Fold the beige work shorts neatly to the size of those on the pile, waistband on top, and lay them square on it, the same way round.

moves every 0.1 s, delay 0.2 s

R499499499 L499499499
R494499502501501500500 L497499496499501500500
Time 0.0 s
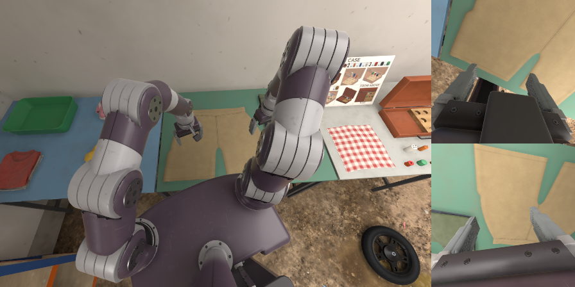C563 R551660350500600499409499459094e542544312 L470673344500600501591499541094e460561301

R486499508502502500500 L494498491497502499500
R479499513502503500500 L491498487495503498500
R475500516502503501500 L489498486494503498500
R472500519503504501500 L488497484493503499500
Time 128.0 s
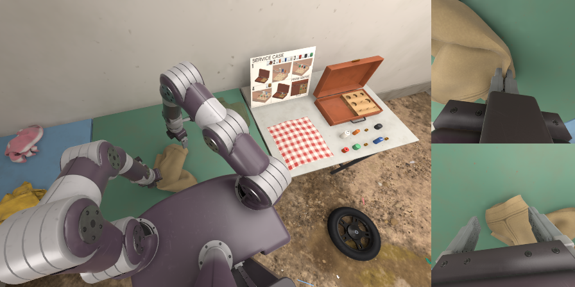C563 R452694350495600500574504433088e478575327 L426708303496599517409503459007e434584278

R492503495500489498500
R494503496500491498500
R496502497501492499500
R498501498
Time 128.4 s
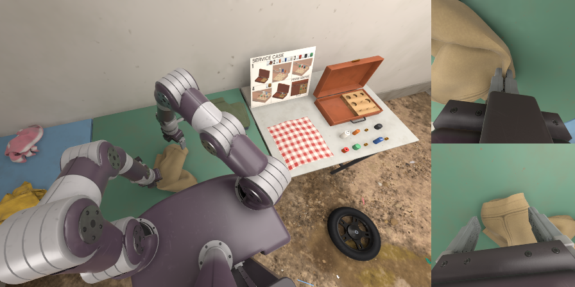C563 R448696348499600500585500448088e475578326 L426708303496599517409503459007e434584278

R500499499500499500500
hold
hold
hold
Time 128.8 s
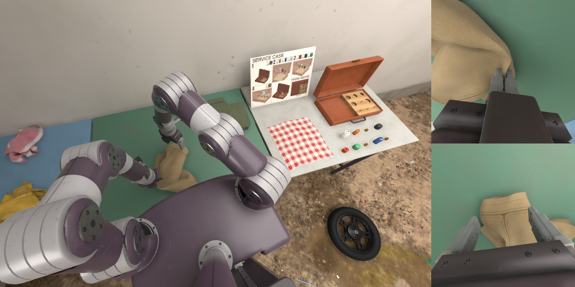C563 R447697348500600500588500453088e475578325 L426708304496599517409503459007e434584278

hold
R500500499
hold
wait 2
R501502499
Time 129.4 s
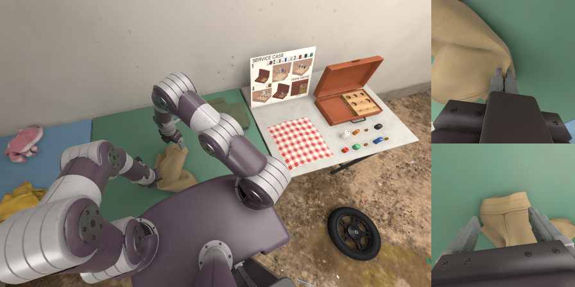C563 R447697348500600500588500452088e475578325 L426708303496599517409503459007e434584278

R501506499
R501509499
R500510499
R500511499
R501512499
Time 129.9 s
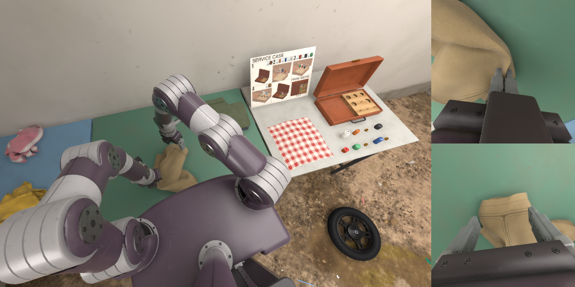C563 R447701348500600500588500452088e474582326 L426708303496599517409503459007e434584278

R501513499
R501514499
R501513499
R501513499
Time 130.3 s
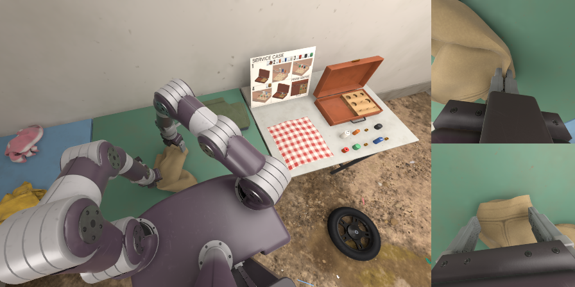C563 R447707348500600500588500452088e473587327 L426708303496599517409503459007e434584278

R501512499
R501511498
R501509499
R501507499
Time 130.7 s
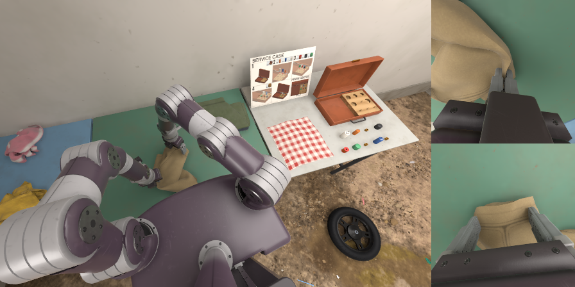C563 R447712347500600500588500452088e472592327 L426708303496599517409503459007e434584278

hold
hold
R501500500
hold
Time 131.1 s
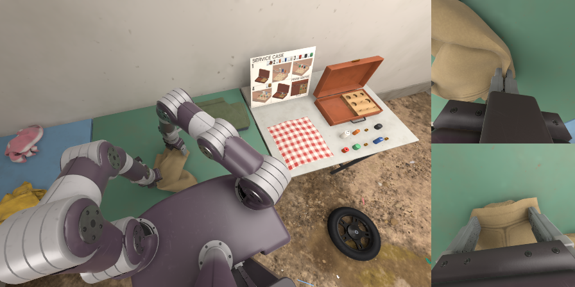C563 R447715347500600500588500452088e472594327 L426708304496599517409503459007e434584278

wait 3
R500499499500500500490
R500499499500500500490
hold
hold
R501500500500500500494
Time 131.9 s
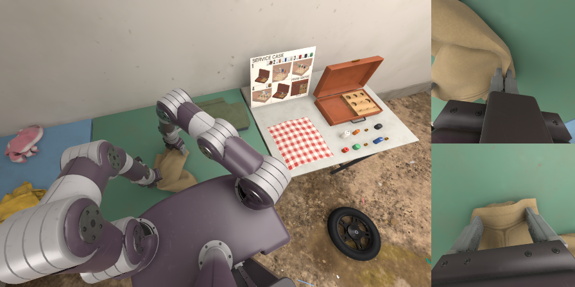C563 R447715347500600500588500452078e472594327 L426708304496599517409503459007e434584278

hold
hold
R501499499
R501499499500500500492
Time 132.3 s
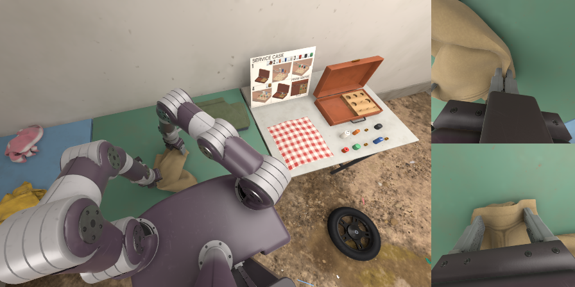C563 R447715347500600500588500452073e472595327 L426708303496599517409503459007e434584278

hold
hold
hold
R501499499501500501493
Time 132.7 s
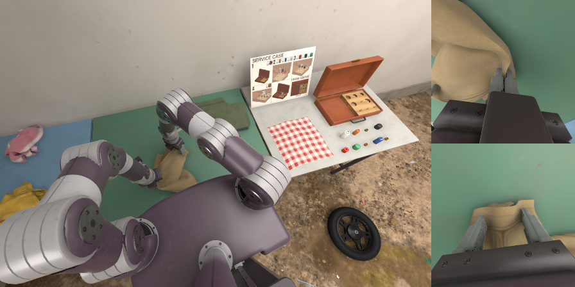C563 R447715347501600500588499452065e472594327 L426708303496599517409503459007e434584278

hold
R500499500500500500500
hold
hold
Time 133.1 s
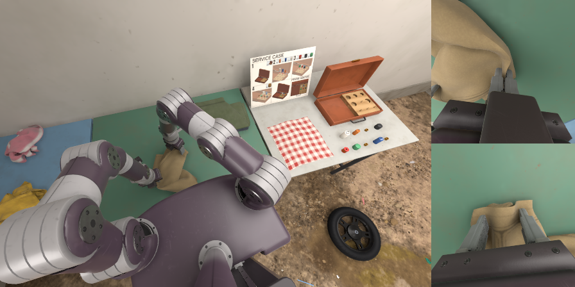C563 R447715347500600500588500452058e472594327 L426708304496599517409503459007e434584278

R501500499500500500493
hold
R501499500500500500493
R501499500
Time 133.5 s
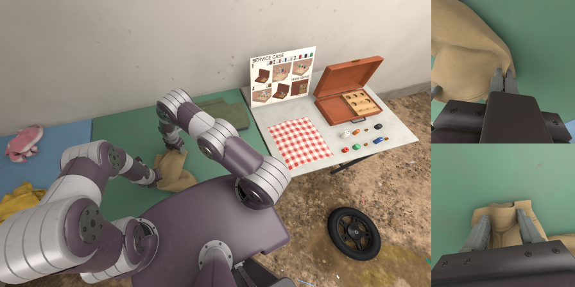C563 R447715347500600500588500452051e472594327 L426708303496599517409503459007e434584278

hold
hold
R500499499500500500494
hold
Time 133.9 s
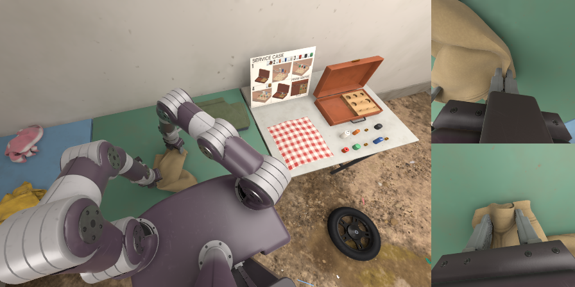C563 R447715347500600500588500452044e472594327 L426708303496599517409503459007e434584278

R501499500501500501490
R501498500501500501490
R501497500500500500490
R501496499500500500490
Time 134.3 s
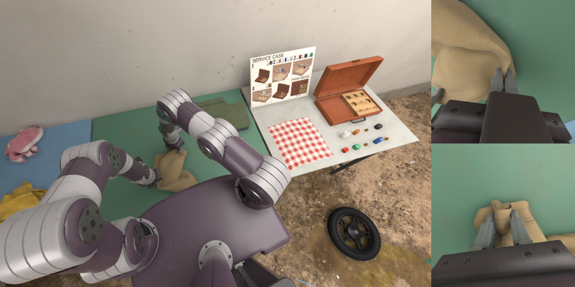C563 R447715347500600500588500452029e472594327 L426708304496599517409503459007e434584278

R500497500500500500492
R500498500
R501498500500500500493
R501497499500500500493
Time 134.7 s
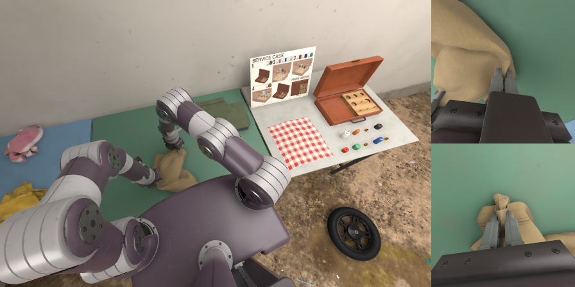C563 R447714347500600500588500452013e472593327 L426708304496599517409503459007e434584278

hold
hold
R501499500500500500495
hold
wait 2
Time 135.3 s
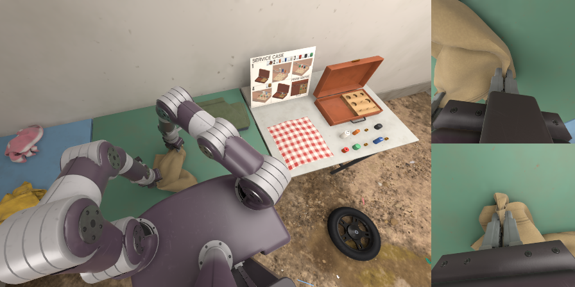C563 R447713347500600500588500453010e472593327 L426708304496599517409503459007e434584278

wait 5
R500499499501500500512
hold
hold
hold
R501500500500500500508
